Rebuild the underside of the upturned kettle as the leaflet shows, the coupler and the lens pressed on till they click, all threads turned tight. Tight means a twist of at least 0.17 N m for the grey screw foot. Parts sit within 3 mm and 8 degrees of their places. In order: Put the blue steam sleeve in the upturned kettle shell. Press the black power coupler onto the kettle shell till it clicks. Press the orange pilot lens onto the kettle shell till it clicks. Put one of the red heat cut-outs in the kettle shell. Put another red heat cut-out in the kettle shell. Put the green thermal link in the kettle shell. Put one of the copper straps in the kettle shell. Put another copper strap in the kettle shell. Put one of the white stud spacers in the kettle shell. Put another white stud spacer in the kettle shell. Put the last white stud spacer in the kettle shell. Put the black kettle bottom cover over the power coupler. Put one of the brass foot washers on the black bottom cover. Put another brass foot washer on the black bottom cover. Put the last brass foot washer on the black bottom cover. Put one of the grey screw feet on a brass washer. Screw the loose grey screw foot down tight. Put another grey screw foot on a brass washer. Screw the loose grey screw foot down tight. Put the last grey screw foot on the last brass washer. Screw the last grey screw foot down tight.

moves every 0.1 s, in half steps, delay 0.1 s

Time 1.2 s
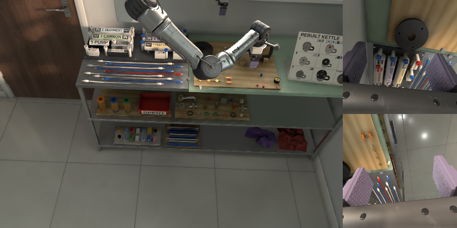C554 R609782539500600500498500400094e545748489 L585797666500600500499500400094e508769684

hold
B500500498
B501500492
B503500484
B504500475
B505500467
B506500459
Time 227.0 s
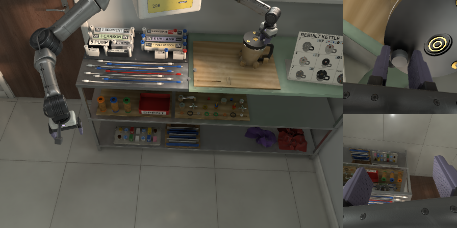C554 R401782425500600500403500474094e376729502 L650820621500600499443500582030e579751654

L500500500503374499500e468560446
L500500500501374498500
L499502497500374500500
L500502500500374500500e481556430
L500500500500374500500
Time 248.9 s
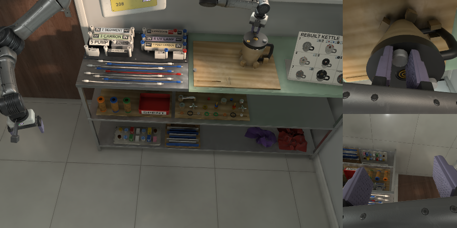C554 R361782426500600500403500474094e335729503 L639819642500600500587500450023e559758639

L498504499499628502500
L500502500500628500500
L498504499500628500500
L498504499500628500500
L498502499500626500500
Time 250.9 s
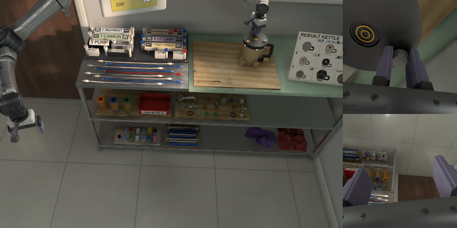C554 R361782426500600500403500474094e335729503 L639819642500600500464500593026e567736653

L500502500
L502500501500492500500
L500500500500454500500
L500500500500412500500
L500500500500388500500
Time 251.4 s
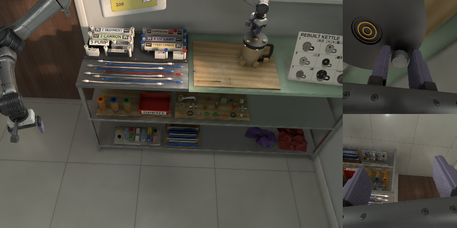C554 R361782426500600500403500474094e335729503 L639819642500600500445500583030e567737653

L500500500500382500500
L500500500500382500500
L500500500500382500500
L500500500500382500500e487530487
L500500500502382501500
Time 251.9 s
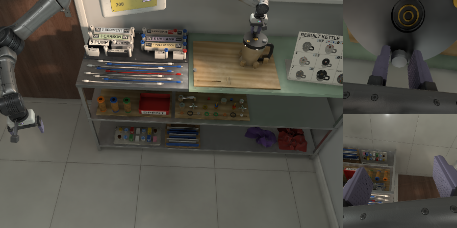C554 R361782426500600500403500474094e335729503 L639819642500600500400500494030e564742651

L500502500502382501500
L500500500500382500500
L500500500500382500500
L500500500500382500500
L500502500500382500500
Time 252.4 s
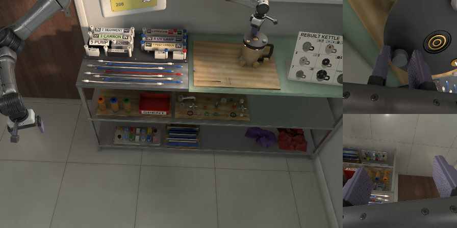C554 R361782426500600500403500474094e335729503 L639819642500600500456500410030e561749647

L500500500500382500500
L500500500502382501500
L500500500502384501500
L500500500500384500500
L500500500500382500500
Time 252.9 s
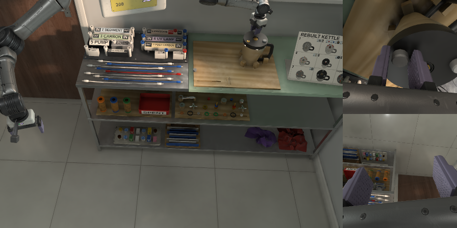C554 R361782426500600500403500474094e335729503 L639819642499600500555500417030e559756641

L500502500500382500500
L501502498503382499500
L498500499502382501500
L500500500500384500500
L500500500500384500500
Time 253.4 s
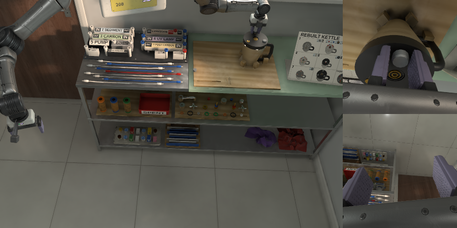C554 R361782426500600500403500474094e335729503 L639819642500600500599500517030e559765629

L500500500502386501500
L501500498502404501500
L500500500501430498490
L500500500501462498500
hold
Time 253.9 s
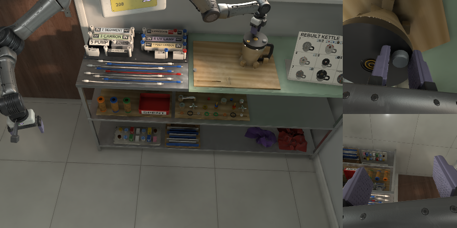C554 R361782426500600500403500474094e335729503 L639819642500600500563500578030e560768622

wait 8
L501500498
hold
hold
L501500498500550500500
L501500498500600500500
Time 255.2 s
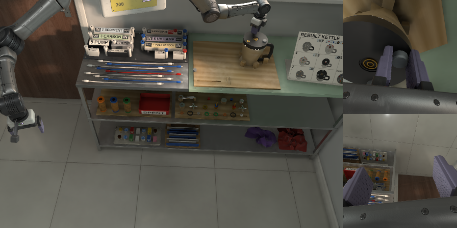C554 R361782426500600500403500474094e335729503 L639819642500600500561500579024e560768621

L502500501500624500500
L500500500500624500500
L501500498500626500500
L501500498500626500500
L501500498497626501500
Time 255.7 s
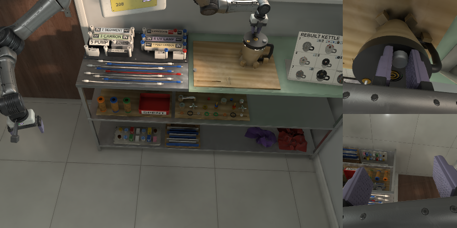C554 R361782426500600500403500474094e335729503 L639819642500600501600500491024e559763632

L501500498497626501500
L501500498500626500500
L501500498500626500500
L501500498500626500500
L499500497500626500500
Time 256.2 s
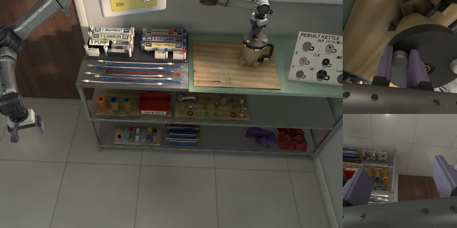C554 R361782426500600500403500474094e335729503 L640819642500600500534500406024e560756641

L499498497500626500500
L499500497500626500500
L501500498500626500500
L500500500499626502500
L498500499499626502500
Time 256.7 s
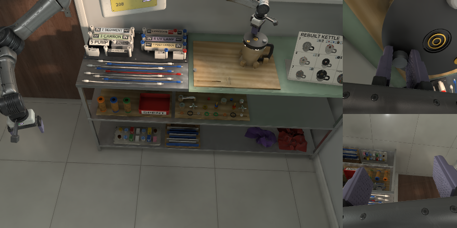C554 R361782426500600500403500474094e335729503 L640819642500600500430500428024e562748647

L498498499500626500500
L498500499500626500500
L500500500500626500500
L501498498500626500500
L500498500500626500500
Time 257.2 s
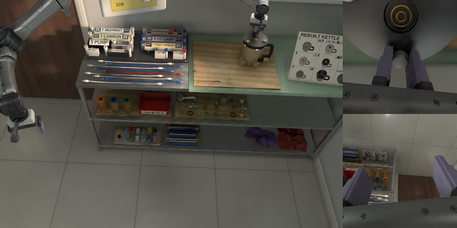C554 R361782426500600500403500474094e335729503 L639820642500600500405500531024e565741651

L500498500500626500500
L500500500500622500500
L500500500500600500500
L501498498500572500510
L501498498500540500506
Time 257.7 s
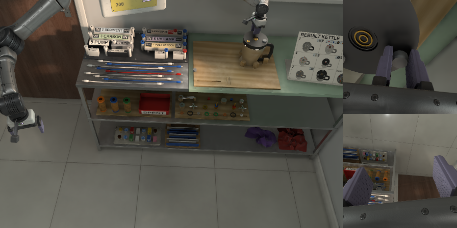C554 R361782426500600500403500474094e335729503 L639820642500600500480500598024e568735653

hold
hold
L500500500
hold
L499502502500492500500
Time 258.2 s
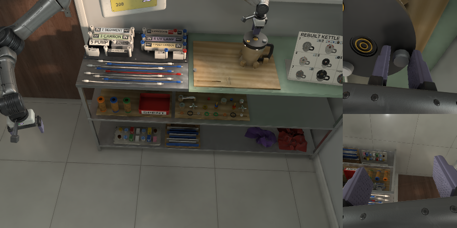C554 R361782426500600500403500474094e335729503 L639819642500600500498500600030e568734653

L500500500500454500500
L500500500500410500500
L500500500500386500500
L500500500500382500500
L501500498500382500500
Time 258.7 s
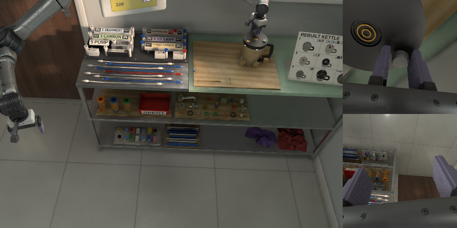C554 R361782426500600500403500474094e335729503 L639819642500600500448500585030e567737652

L500500500500382500500
L500500500500382500500e489528488
L502500501500382500500
L500502500500382500500
L500500500500382500500
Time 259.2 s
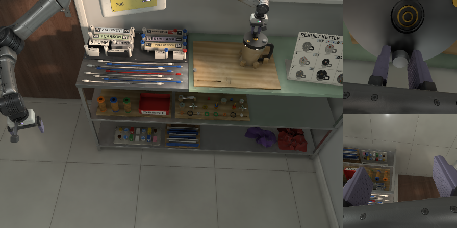C554 R361782426500600500403500474094e335729503 L639819642500600500400500497030e564743650

L500500500502382501500
L500500500500382500500
L500500500500382500500
L499500502500382500500
L500502500500382500500
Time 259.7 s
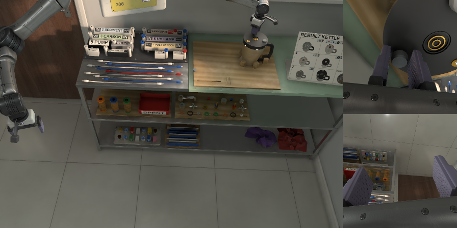C554 R361782426500600500403500474094e335729503 L639819642500600500462500407030e561751645

L501500498500382500500
L500500500500382500500
L500500500500382500500
L500500500500382500500
L500500500502382501500
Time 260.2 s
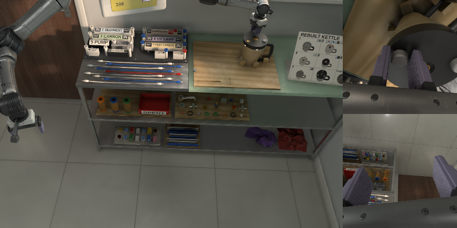C554 R361782426500600500403500474094e335729503 L639819642500600500553500415030e559756640

L500500500502382501500
L501500498500382500500
L500500500500382500500
L500502500500386500500
L498502499502406501500
